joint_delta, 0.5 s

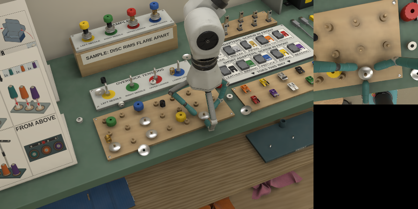R joints 48 124 -90 119 -86 45 25, 155 -543 -20, 0 0 -100, -85 53 0, 39, tips 0 -26 168, 22 13 168, -22 13 168. Torso joints 350. Base. Camera 368 112 732, -10 -71 -70, -97 22 -9

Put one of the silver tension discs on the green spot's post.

R500502503500503503499496t500503500i497498500m503498500 B500500500
